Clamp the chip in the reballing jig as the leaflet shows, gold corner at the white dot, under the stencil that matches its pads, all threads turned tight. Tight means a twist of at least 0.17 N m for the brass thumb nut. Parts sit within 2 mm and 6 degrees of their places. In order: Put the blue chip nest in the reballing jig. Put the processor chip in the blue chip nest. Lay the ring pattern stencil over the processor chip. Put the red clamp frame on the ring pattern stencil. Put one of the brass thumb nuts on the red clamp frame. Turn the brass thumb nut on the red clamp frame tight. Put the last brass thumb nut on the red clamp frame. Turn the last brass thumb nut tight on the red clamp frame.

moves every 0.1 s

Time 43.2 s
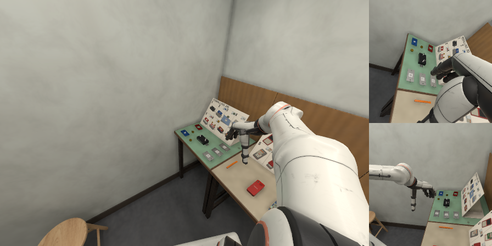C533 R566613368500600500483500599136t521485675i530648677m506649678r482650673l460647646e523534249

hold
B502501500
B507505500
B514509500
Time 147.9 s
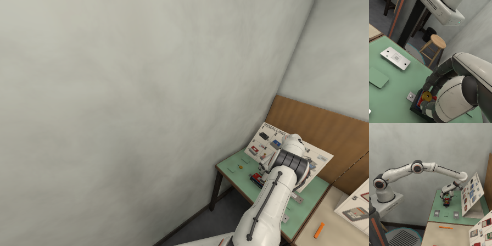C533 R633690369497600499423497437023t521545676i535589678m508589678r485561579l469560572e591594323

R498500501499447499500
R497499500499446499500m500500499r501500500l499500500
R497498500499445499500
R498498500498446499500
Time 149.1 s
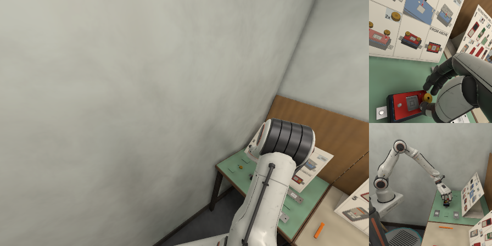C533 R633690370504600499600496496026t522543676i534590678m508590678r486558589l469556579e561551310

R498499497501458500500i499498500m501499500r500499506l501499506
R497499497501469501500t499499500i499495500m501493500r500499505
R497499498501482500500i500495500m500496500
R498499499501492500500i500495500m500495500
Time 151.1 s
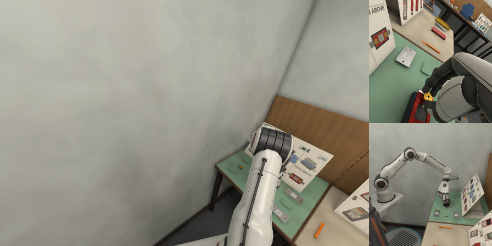C533 R633691369502600497536496407014t518549675i534582678m510585678r485560580l469559573e569569325

R501500500500550500500
R501500500500550501500
R500500500501544501500t511528489
R500500499501539501500
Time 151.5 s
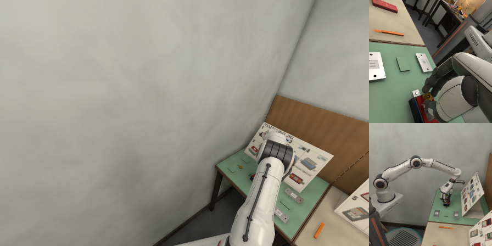C533 R633691369500600496474496404012t516550675i534581678m508586678r486561580l469559572e580587329

R499500499501534501500
R499500500501530501500
R498500500501520500500t510527490m499480491
hold
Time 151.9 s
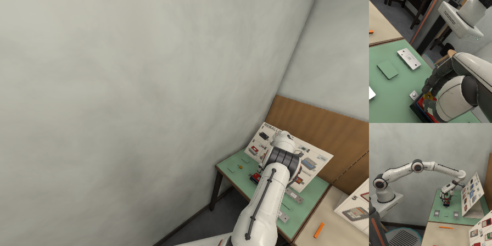C533 R633691369499600496437496423012t518551675i534580677m508587679r486561580l469559572e587594327

hold
R497498501t509521493i497490496m500483493
R498497501t503508498i499496499m500493498
Rt500499500i500501500m500501500
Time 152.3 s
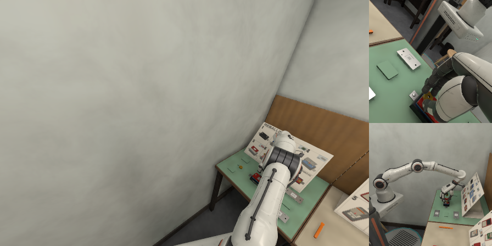C533 R634690369498600497436497423013t518550675i535581678m508588679r486561580l469559572e587593327

Rt500499500i500501500
Rt500498500i500502500m500501500
Rt500498500i499502500m500501500
R498498500t501495500i499505499m500504499r500499501l500499501
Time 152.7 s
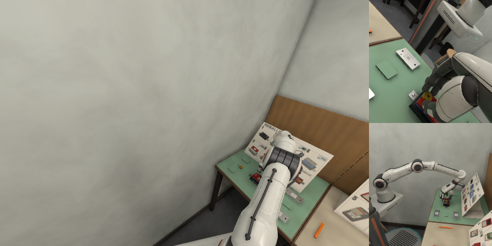C533 R633690369498600497436497423019t518547675i535585678m508590679r486561580l469559572e587593326

Rt502495501i499507500m501503499r500496504l501498505
Ri499507500m501501499r500497509l500498504
R500499499500498500500t502498501i499504500r500498508l501498508
R499499499500487500500i499500500
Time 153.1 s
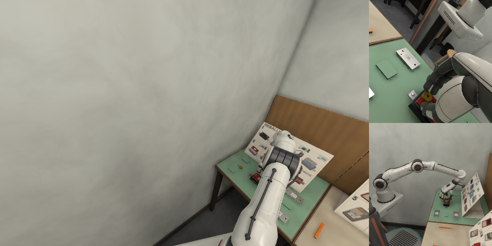C533 R633690369498600497439496421028t520543676i534592678m509592678r486557588l469556579e587593327

R499499500500473500500t501499501i500499500r500500503l501500504
R498499500500459500500r500500503l501500503
R498499499500450500500r500500503
R497498499500446500500r500500503l500500502
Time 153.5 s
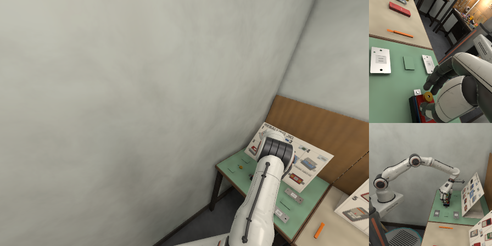C533 R633691370499600497499497400028t521542677i534591678m509592678r486557592l470556583e578583328

R497498499499446499500l500500501
R498498499499451498500
R498499499500458499500t500504500i500498500m500497500
R498498498500471500500t500506500i500492500m500491500
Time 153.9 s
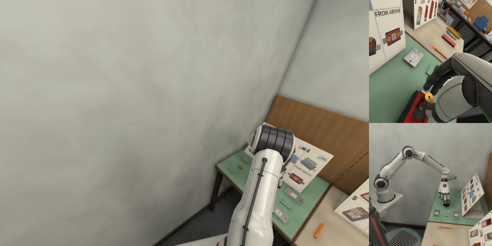C533 R633691370501600497563497423025t521544677i534590678m509590678r486557593l470556584e567566323

R498498498500484499500t500506500i500490500m500495500
R499499499500493499500t500505500i500495500m500494500
Rt500502499i500501500m500498499
Rt500507498i499499499m500495498r500500499l501500499
Rt501512496i499495498m500493496r500500496l501500496
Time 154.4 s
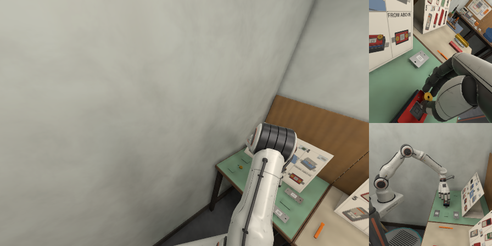C533 R633691370502600497571497429017t522547677i534585678m509586679r486557593l470556584e565562321

Rt501515495i499493498m500491496
Ri499494498r500500496l501501496
R499498499500502500500t501518495i498493498m499489496r500500496l501501496
R500498499500514500500t501521493i498492497m499488495r500501496
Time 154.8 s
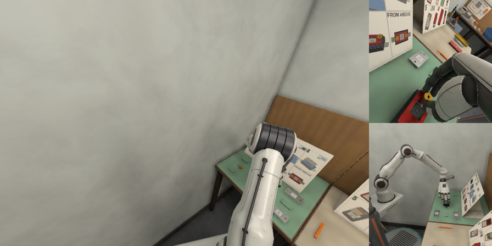C533 R633691370502600497570496428015t522548676i534583677m509586678r486557588l470557579e565563321

R500499499500528500500t501522493i498491497m499487495r500501496l500501497
R501499499500540500500t502524492i498490497m500486494r500501496l500501497
R500499499500549500500t505527490i498489496m500484493r500501496l500501497
R499500499500552500500t508530489i498489496m499482492r499501496l500501497
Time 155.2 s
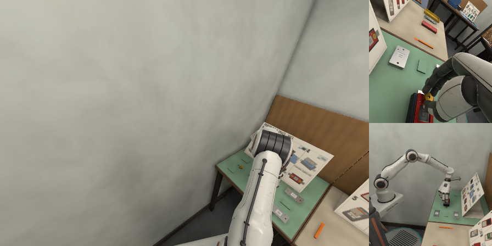C533 R633691370502600496519496402013t515549676i534581677m510587679r486558583l470558575e573576328

R499500499500551501500t512531488m498480490r499501497
R499500499501544501500t514531489r499502498l500501498
R498500499501534501500t513529489m499478490
R496501500501519501500
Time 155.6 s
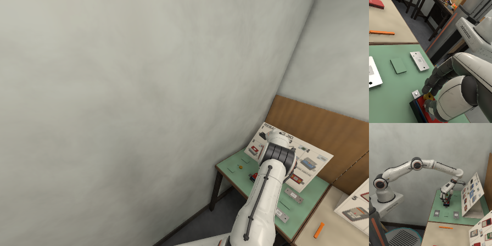C533 R634691369500600496455496411011t514552675i534579676m509589679r486560580l469559572e584591329

R496501500501507501500t515529489m499476489r500502499
hold
hold
R496499500t509515496i498496498m498487495r499500500
